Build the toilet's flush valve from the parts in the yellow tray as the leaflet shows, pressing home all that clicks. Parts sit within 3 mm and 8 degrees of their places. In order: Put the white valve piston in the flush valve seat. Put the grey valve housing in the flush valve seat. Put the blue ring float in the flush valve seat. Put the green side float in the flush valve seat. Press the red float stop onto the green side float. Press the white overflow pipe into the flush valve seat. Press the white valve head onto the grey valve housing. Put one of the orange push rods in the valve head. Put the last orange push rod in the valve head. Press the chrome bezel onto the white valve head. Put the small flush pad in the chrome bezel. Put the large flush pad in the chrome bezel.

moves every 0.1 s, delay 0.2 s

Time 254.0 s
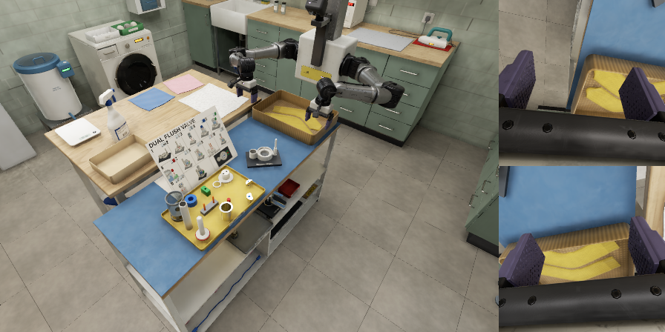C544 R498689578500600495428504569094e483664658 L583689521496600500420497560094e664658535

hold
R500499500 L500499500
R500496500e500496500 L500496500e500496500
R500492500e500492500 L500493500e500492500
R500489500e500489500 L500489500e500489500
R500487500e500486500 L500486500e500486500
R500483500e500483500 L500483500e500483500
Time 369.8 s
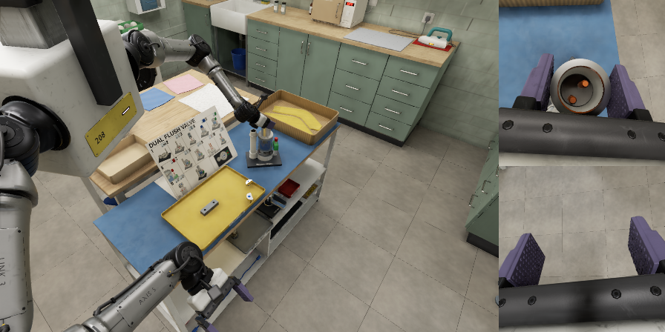C544 R496672301567557453442500418094e424612260 L526693528563563546559500419062e445610539

L500491500
L500484500
L499483500
L498486498
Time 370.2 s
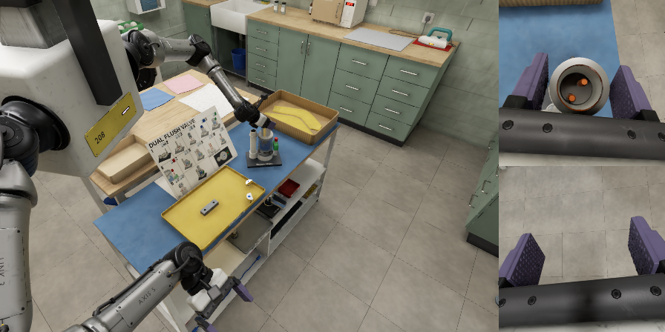C544 R496672301567557453442500418094e424612260 L526691528563563546559500419068e444609540

L498492498
hold
L500500500
L500500500499500500474
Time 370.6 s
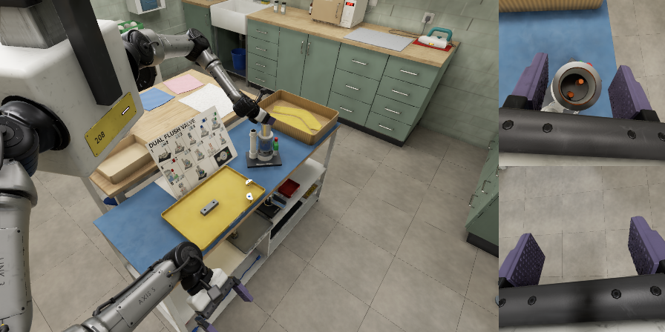C544 R496672301567557453442500418094e424612260 L525685527563563546559500419068e443604541

hold
hold
hold
hold
hold
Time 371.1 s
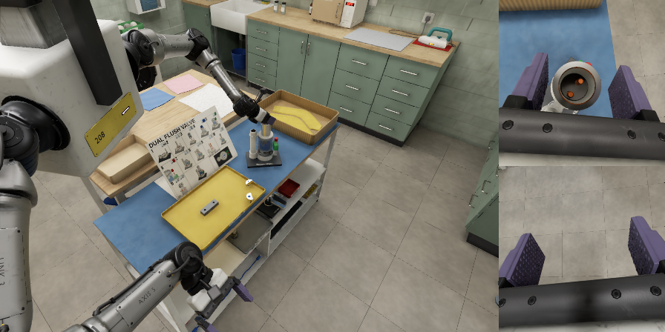C544 R496672301567557453442500418094e424612260 L525685527563563546559500419068e443604542

hold
hold
L500501500
L500506500
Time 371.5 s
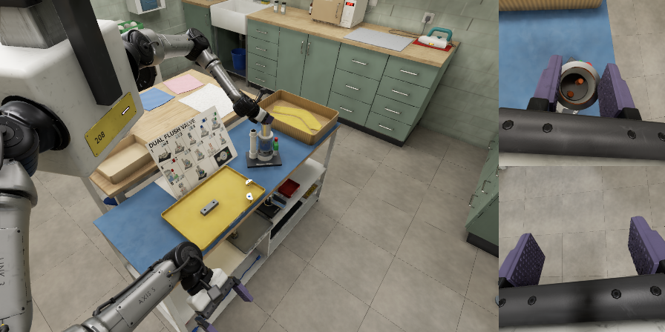C544 R496672301567557453442500418094e424612260 L525685527563563546559500419042e443604542

L500511500
L500514500
L497519499
L497520499
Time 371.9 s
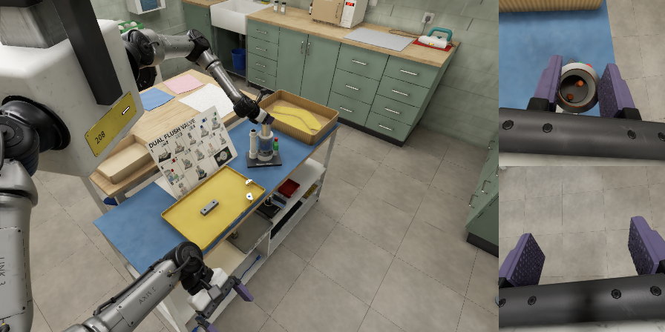C544 R496672301567557453442500418094e424612260 L526686528563562546559500419042e444605541

L497519499
L496514499499501502500
L496509499
L497503499
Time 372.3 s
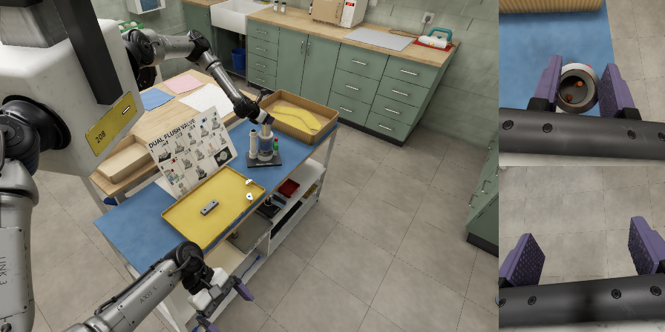C544 R496672301567557453442500418094e424612260 L526686528564562547559500419042e444606541

L497498499
L498497500
hold
hold
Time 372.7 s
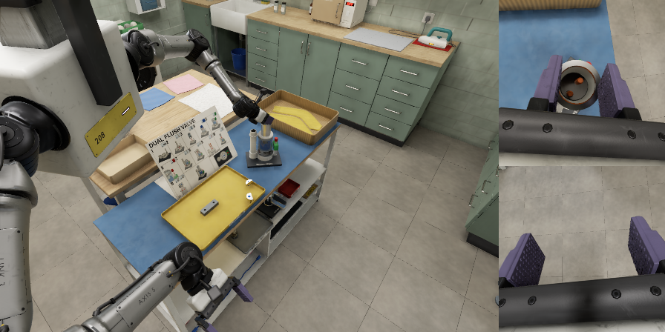C544 R496672300567557453442500418094e424612260 L525686527563563545559500419042e443605541

hold
L499489499
L498480495
L493488484499498502500
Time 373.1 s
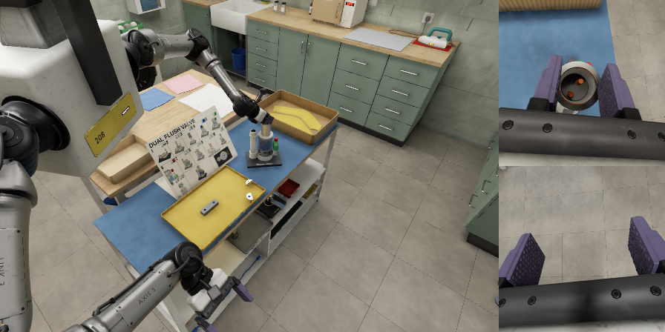C544 R496672301567557453442500418094e424612260 L525685527563563545559500419042e443604542

L487505471497497503497
L485521464497497503500
L484531464497497504500
L484536464497497504500
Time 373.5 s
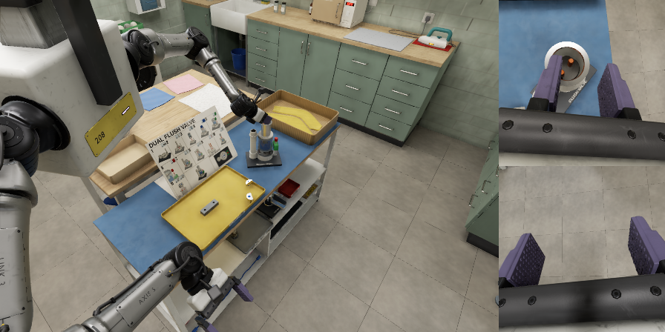C544 R496672301567557453442500418094e424612260 L521682518560566545561499421042e443603542

L484536465497497504496
L484536465497497504500
L484535465497497504500
L484535465497497503500
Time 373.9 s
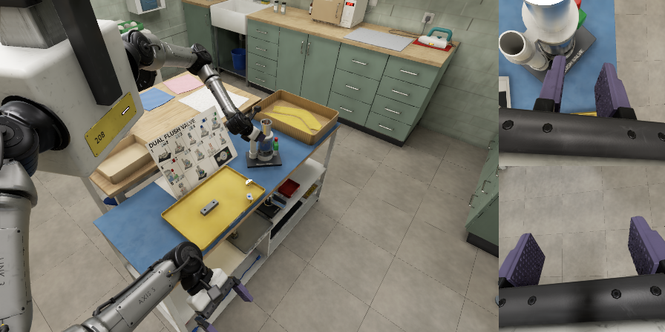C544 R496672301567557453442500418094e424612260 L514698503554571545565500424035e446617535

L484536465497498503497e505530476
L485538468497498503500
L488540471497498503500
L490543478498498503500
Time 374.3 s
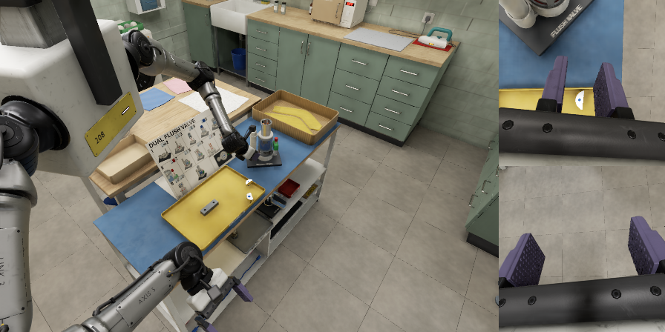C544 R496672301567557453442500418094e424612260 L507714487548576544567500426032e448632526

L493543485499499502500
L496535492
L498525497
L499513500
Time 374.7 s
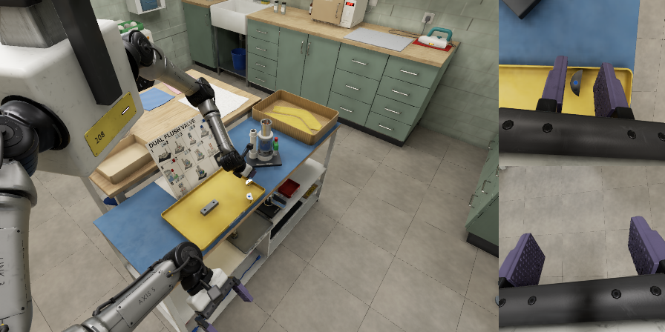C544 R496672301567557453442500418094e424612260 L504732479545579543569500428032e448644514

hold
L500500500
hold
L501501500
L501507501
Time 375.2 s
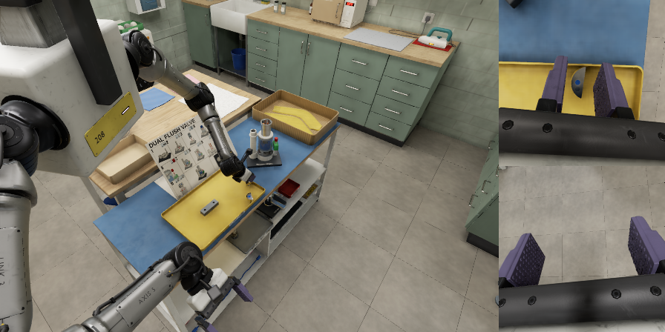C544 R496672301567557453442500418094e424612260 L503737479545579543569500428032e448648510

L500512502
L499513501
L500510501
L500506500
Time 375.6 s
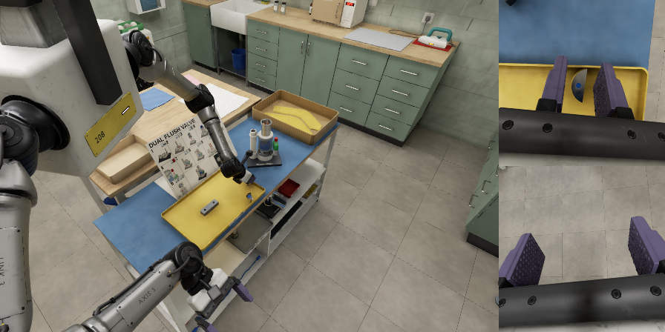C544 R496672301567557453442500418094e424612260 L504740479545579543569500428032e448649509

hold
L500500500
L500499501500500500468
hold
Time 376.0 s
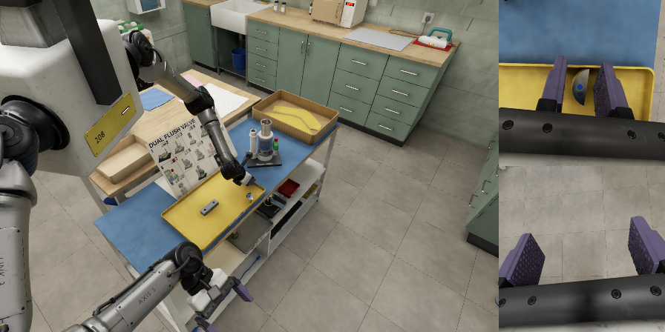C544 R496672301567557453442500418094e424612260 L503743479545579543569500428032e447650507

L500500500
hold
hold
hold
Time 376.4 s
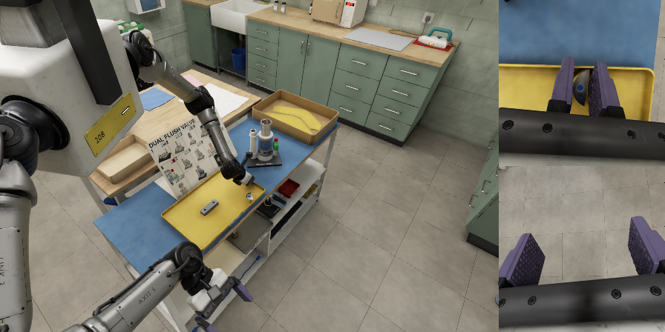C544 R496672301567557453442500418094e424612260 L504742479545579543569500428015e447650507

L500499500
L500491500
L500481501
L501468503500499500500
L503458506500497500500
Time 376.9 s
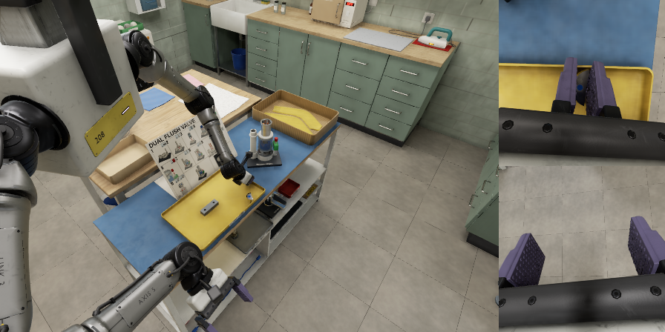C544 R496672300567557453442500418094e424612260 L503741479545579543569500428014e447649508

L504452511500494500500
L506450517500491500500
L508452523500488500500
L510455529500485500500
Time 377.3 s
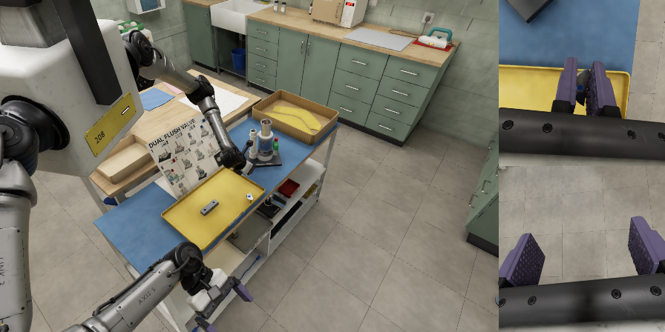C544 R496672301567557453442500418094e424612260 L504724482543579545572500431014e448641517

L511460533500483500500
L511464535500482501500
L512466536500481501500
L512468535501481500500
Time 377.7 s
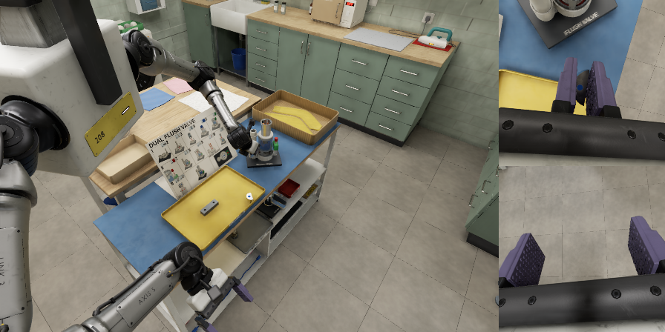C544 R496672301567557453442500418094e424612260 L508704493533579552585499448014e449630527

L511468535501481500500
L511468535500482500500
L512468535500482500500
L511470535500481500500
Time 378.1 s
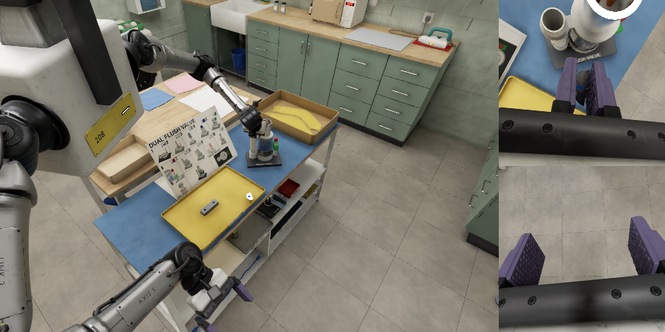C544 R496672301567557453442500418094e424612260 L513690509516579560597500474014e450621532

L510479532500482500500
L509490528501485500500
L506504517501491500500
L503514507500496500500
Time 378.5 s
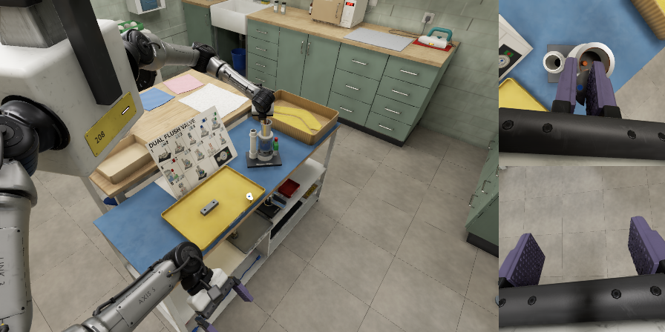C544 R496672301567557453442500418094e424612260 L517677524499579561600500502014e451615535

L500512501
L499505500
hold
hold
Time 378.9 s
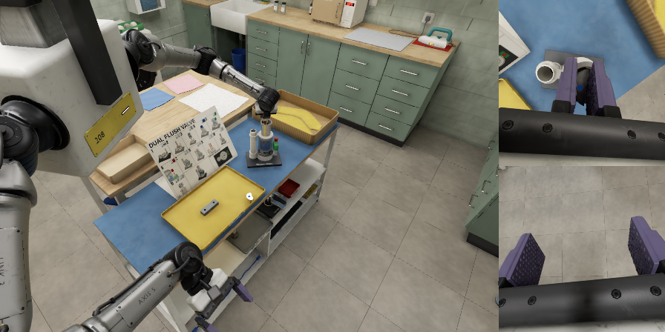C544 R496672301567557453442500418094e424612260 L519681529493579561599500511014e452617533

L500504500
L500508500
L500509500
L500508500e502500499
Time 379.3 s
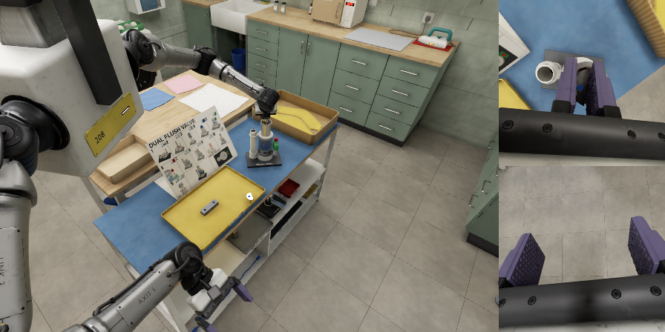C544 R496672301567557453442500418094e424612260 L519681529493579561599500511014e452617533

L500507501
L500506501
L500504500
hold
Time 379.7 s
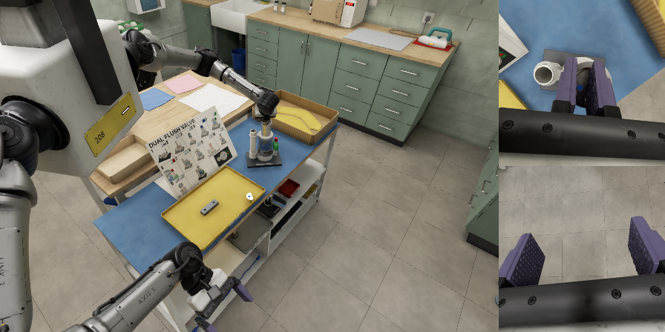C544 R496672301567557453442500418094e424612260 L519685529493579561599500511014e453618532

L500500500
hold
L500500500500500500511
hold
hold
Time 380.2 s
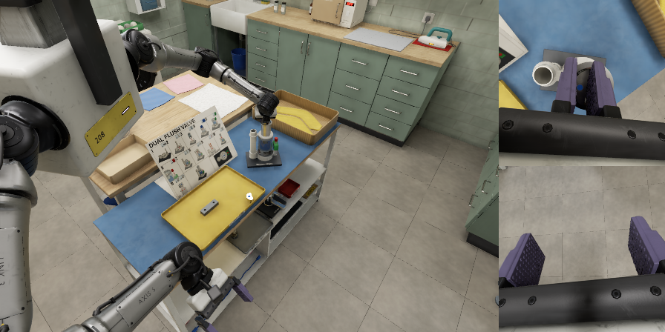C544 R496672301567557453442500418094e424612260 L519686529493579561599500511014e453618532

hold
L500498499
L500489498500501500500
L500481496500503500500
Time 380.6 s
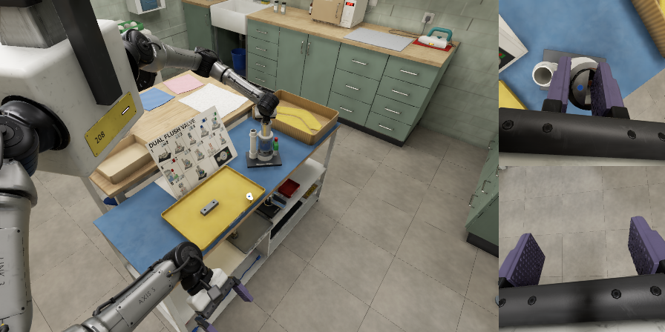C544 R496672301567557453442500418094e424612260 L519686529493579561599500511025e453618532

L498484488498508500500
L496495477496513501500
L495510471495515501500
L495521470494517501500
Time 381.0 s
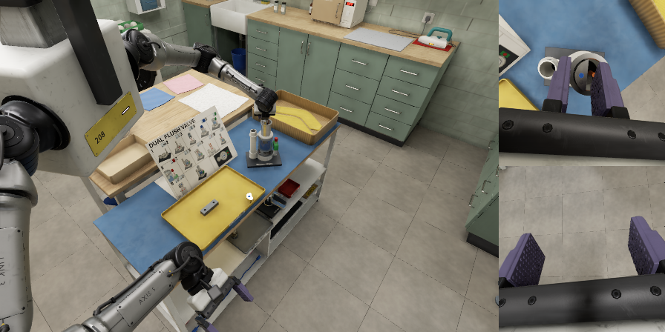C544 R496672301567557453442500418094e424612260 L518680525499580560600500502025e452615534

L495526470494517501500
L495526470495517501500
L495526469495517501500
L494526469494517502500
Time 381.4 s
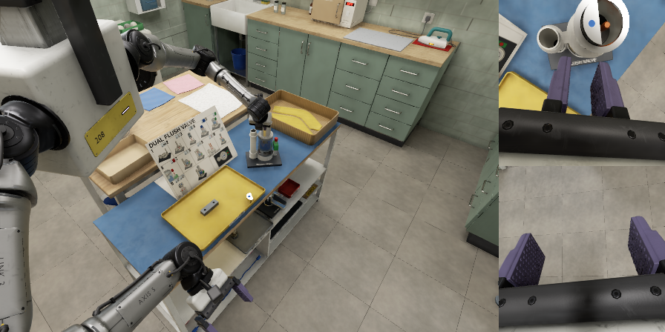C544 R496672301567557453442500418094e424612260 L516689512512585552597501477025e450618533

L494526469494517502500
L494526469495517503500
L494526469496517503500
L494525469496517503500
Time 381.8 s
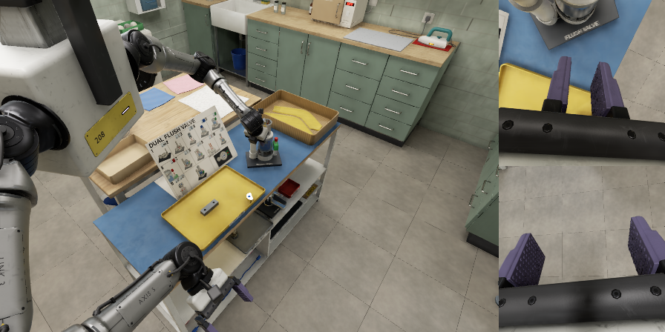C544 R496672301567557453442500418094e424612260 L514700498521589540588501452025e450623530

L494525469495518503500
L494525470495517503504
L493526469496517504500
L493526469496517504512
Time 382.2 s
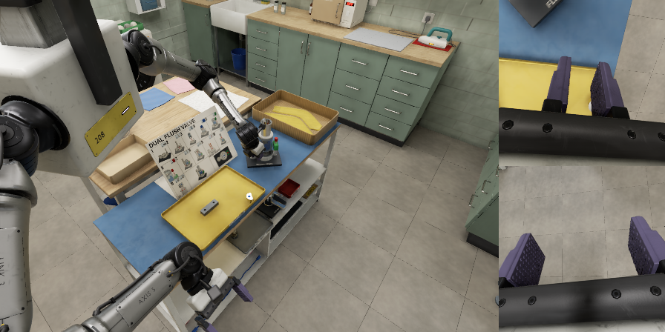C544 R496672301567557453442500418094e424612260 L511712484526592528572501431025e451630526

L494525469497517504500
L493525470498517505520
L493525469497517505500
L493525470497517505510
